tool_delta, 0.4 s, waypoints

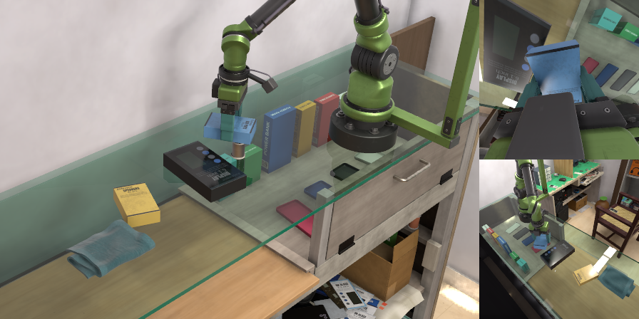R 33 929 1598, 0 100 0, 22 0 98, 68. Camera 1014, 3 54 84, 100 -6 0

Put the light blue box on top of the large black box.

R521447499500500542497
